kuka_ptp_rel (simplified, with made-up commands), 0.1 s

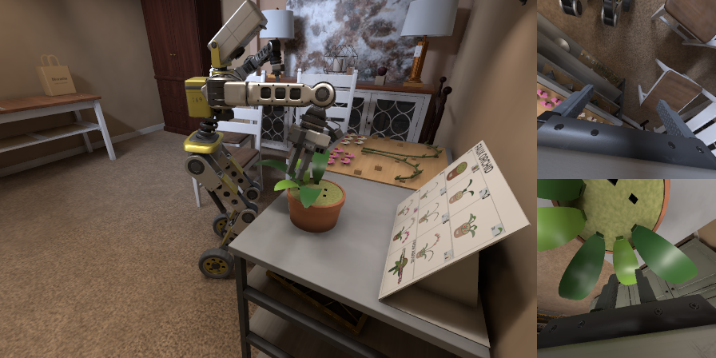R joints 123 74 -124 62 -98 105 -50, 347 -640 944, -31 -21 -93, 55 -84 1, 30. L joints 126 75 -89 130 -66 106 -121, 302 279 1045, 14 0 -99, 0 100 0, 110. Torso joints 331. Base. Camera 292 -1258 1244, -3 89 -46, 100 3 0

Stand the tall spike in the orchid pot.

R: PTP_REL {A1 -0.11, A2 -0.13, A3 -0.01, A4 -0.12, A5 0.08, A6 -0.04, A7 0.01}
L: PTP_REL {A1 -0.08, A2 -0.02, A3 -0.06, A4 -0.10, A5 -0.09, A6 -0.04, A7 -0.10}
SET_base({forward 0.9, left -0.1, turn_left 0.15})
